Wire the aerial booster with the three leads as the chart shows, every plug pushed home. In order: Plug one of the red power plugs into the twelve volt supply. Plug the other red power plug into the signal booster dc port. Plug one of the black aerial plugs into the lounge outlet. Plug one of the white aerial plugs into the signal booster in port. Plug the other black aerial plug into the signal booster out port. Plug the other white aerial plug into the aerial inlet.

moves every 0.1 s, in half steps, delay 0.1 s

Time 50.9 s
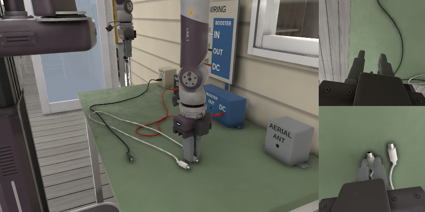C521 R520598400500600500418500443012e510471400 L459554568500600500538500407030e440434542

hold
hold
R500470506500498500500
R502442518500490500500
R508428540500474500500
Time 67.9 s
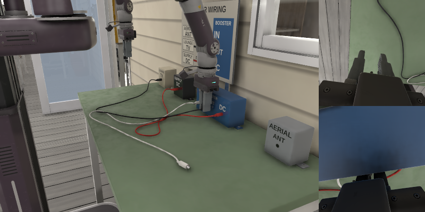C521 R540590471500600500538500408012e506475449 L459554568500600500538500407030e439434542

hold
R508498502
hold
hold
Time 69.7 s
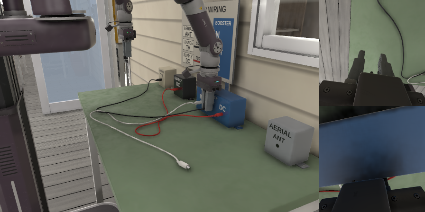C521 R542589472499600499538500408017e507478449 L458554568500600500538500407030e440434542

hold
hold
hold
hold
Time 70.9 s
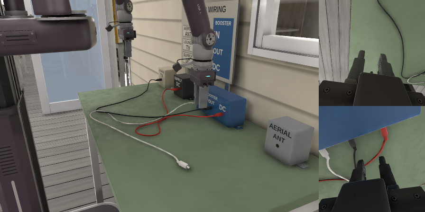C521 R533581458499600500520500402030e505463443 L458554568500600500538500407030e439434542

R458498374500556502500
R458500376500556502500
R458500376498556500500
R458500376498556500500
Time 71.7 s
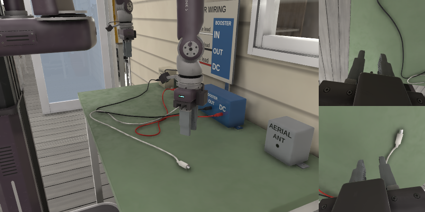C521 R517582406499600500444500417030e507455408 L459554568500600500538500407030e439434542

R474526426500536498500
R478526446498526498500
R484516470498514500500
R492506490
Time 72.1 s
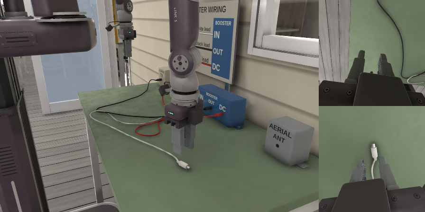C521 R513587392500600501427500432030e502461395 L459554568500600500538500407030e440434542

hold
R496500500
R496502500
R496516498500502498500
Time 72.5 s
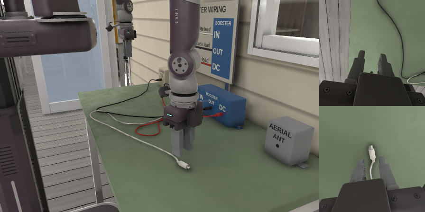C521 R513588392500600500426500433030e503461393 L459554568500600500538500407030e440434542

R498530498
R498532498
R498526500
R498520500
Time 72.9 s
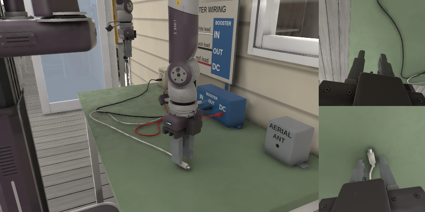C521 R512594392500600500425500433030e503467393 L459554568500600500538500407030e440434542

R498516500500500500485
R498514500
R500510500
hold
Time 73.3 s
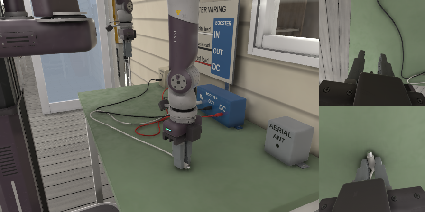C521 R512597392500600500425500433015e503471393 L459554568500600500538500407030e440434542

hold
R498498500500500500485
hold
hold
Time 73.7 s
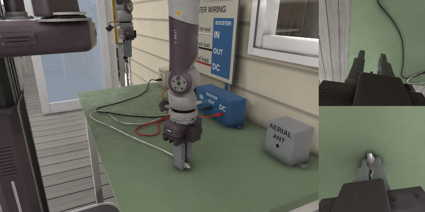C521 R512598392500600500425500433012e503471393 L459554568500600500538500407030e440434542

hold
R504472500500498498500
R510446504500492498500e510450504 Le500500498
R520438510500476500500e524440508 Le500500496
R532442514500462502500
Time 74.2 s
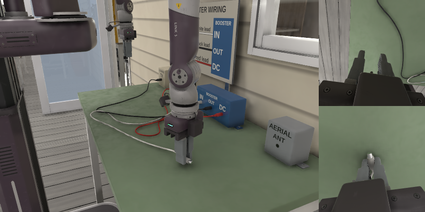C521 R514592392501600500427500432012e503466394 L459554568500600500538500407030e440434542

R550456520500450502500
R564470526500446502500
R570484530500444500500
R572494530500446500500
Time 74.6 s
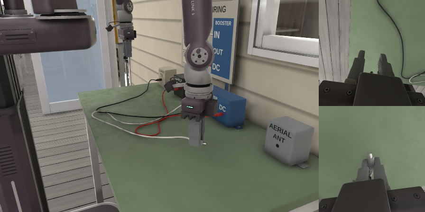C521 R524583397500600500453500412012e507458398 L459554568500600500538500407030e440434542

R574498530500446498500
R576500530502446498500
R574500530502446500500
R570500530500446500500
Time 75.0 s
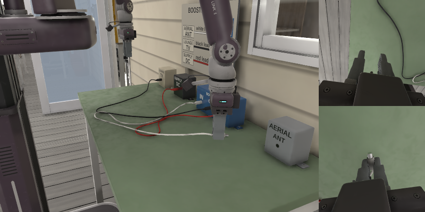C521 R539583404499600500492500400012e512462404 L459554568500600500538500407030e440434542

R564500526500452498500
R556498522500460498500
R544498518500468498500
R532498514500476498500
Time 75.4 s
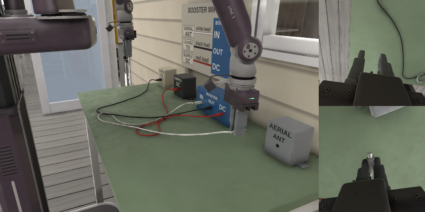C521 R553583410499600500527500404012e515468409 L459554568500600500538500407030e440434542

R516500506500486498500
hold
hold
hold
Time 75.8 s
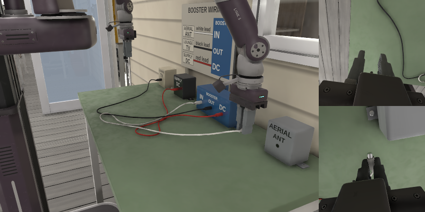C521 R558583412500600500538500408012e516470410 L459554568500600500538500407030e439434542

hold
R506498486
R514500472
R520504462
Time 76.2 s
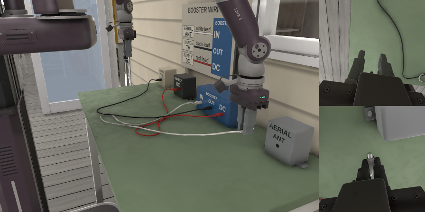C521 R559583410500600500538500408012e516470409 L459554568500600500538500407030e440434542

R522508458500500500500
R522514456
R520518456
R520518462
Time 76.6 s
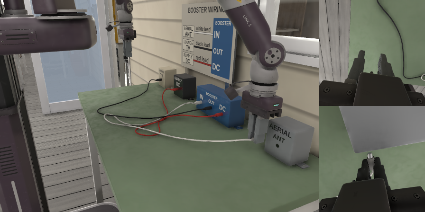C521 R564586401499600500538501408012e517476404 L459554568500600500538500407030e439434542

R518516472
R516512484
R516506494
R516500500
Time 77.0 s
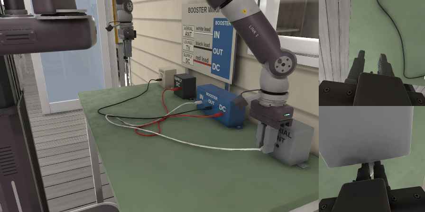C521 R568589396499600500538500408012e518484400 L459554568500600500538500407030e439434542

R512500504
R510498506
R510498504
R508498504
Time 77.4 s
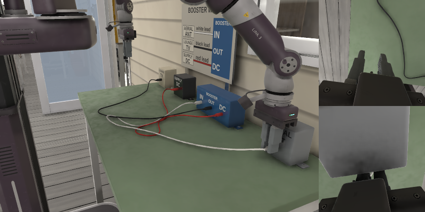C521 R571589397500600500538500408012e518487401 L459554568500600500538500407030e439434542

R508498504
R508498502
hold
hold
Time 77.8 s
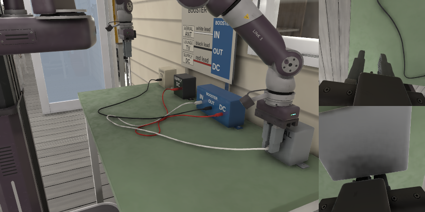C521 R572590398499600500538501408012e518489401 L459554568500600500538500407030e440434542

R506498502
R510498502
R512498504
R514498504
R516498504
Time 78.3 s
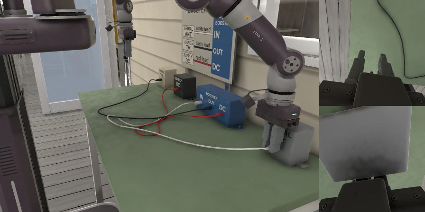C521 R572590398498600500538501408012e518491402 L458554568500600500538500407030e440434542

R518498504
R518498504
hold
hold
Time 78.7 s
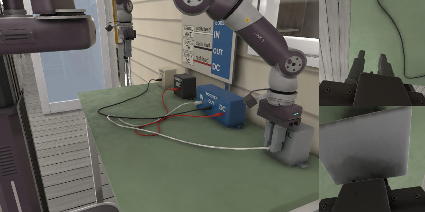C521 R573590398498600500538501408012e518493402 L458554568500600500538500407030e440434542

hold
R504498500500500498500
R498498498500500500518
hold
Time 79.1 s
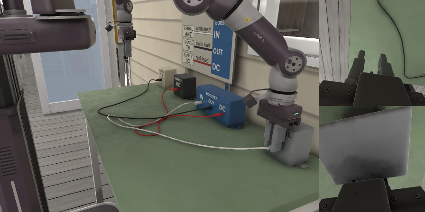C521 R573590398498600500539501408012e518493402 L458554568500600500538500407030e440434542

hold
hold
hold
R496498500
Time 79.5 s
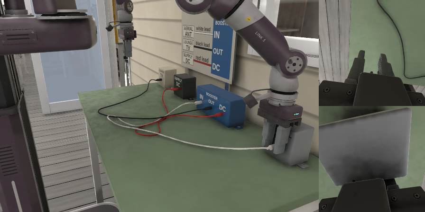C521 R574590398498600500539501408030e518492402 L459554568500600500538500407030e440434542

hold
hold
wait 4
R498496500
hold
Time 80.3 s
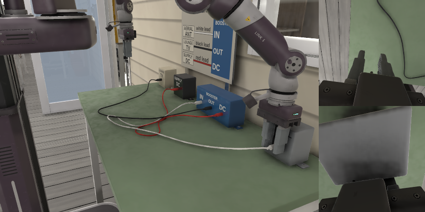C521 R573590398498600500538501408030e518492402 L459554568500600500538500407030e439434542

hold
hold
R482474494
R464448486
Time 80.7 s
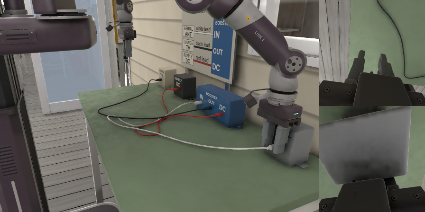C521 R573589398498600500538501408030e518491402 L459554568500600500538500407030e439434542

R448426480
R434420476502500502510
R422416470
R418418468500500502510
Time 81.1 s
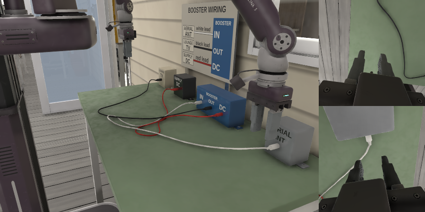C521 R562575393499600500538501408040e516469399 L459554568500600500538500407030e439434542

R424424472
R432434476500500502510
R444448478
R458460484
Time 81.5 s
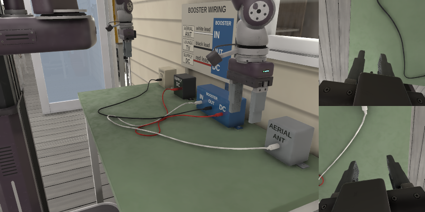C521 R547560387499600500538500408060e508448395 L459554568500600500538500407030e440434542

R474476490
hold
hold
hold
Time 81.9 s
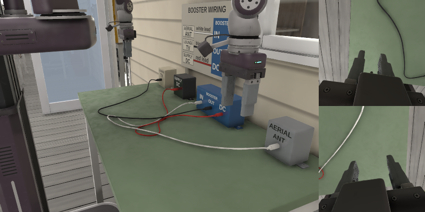C521 R543556386499600500538501407060e504442394 L459554568500600500538500407030e440434542

hold
hold
hold
hold
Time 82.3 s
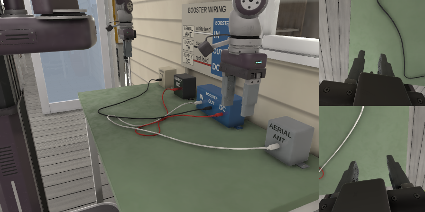C521 R543556386498600500538501408060e504442394 L459554568500600500538500407030e440434542

hold
hold
hold
hold
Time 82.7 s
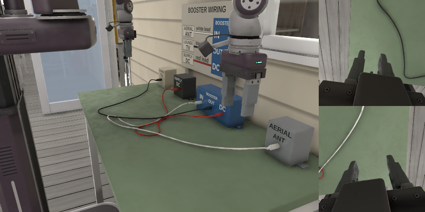C521 R543556386498600500538501408060e504442394 L459554568500600500538500407030e440434542

done
